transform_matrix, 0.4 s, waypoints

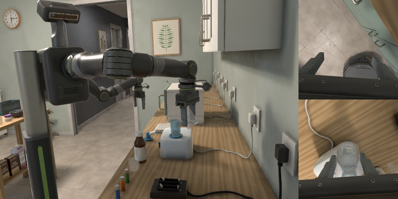R 381 -589 162, 1 -2 -100, -95 -31 0, 53. L 641 234 49, 0 0 -100, 0 -100 0, 110. Camera -233 -1252 432, 54 82 -19, 83 -55 -5
right matrix: 0.310 -0.951 0.007 0.381 -0.950 -0.310 -0.021 -0.589 0.022 0.000 -1.000 0.162; gripper: 0.053
left matrix: 1.000 -0.001 -0.002 0.641 -0.001 -1.000 0.002 0.234 -0.002 -0.002 -1.000 0.049; gripper: 0.110

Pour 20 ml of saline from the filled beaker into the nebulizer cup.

right matrix: 0.223 -0.974 -0.047 0.367 -0.949 -0.228 0.220 -0.607 -0.224 -0.005 -0.974 0.153; gripper: 0.049
left matrix: 1.000 -0.001 -0.002 0.640 -0.001 -1.000 0.002 0.234 -0.002 -0.002 -1.000 0.049
